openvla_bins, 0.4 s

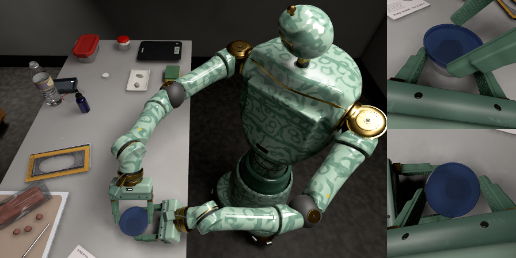R -173 257 746, 0 96 29, -100 -1 0, 84. L -154 281 768, -93 20 32, 5 -78 63, 73. Camera 788, 0 -63 -78

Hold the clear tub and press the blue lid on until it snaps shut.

128 130 132 128 128 128 175 128 128 128 128 128 128 162
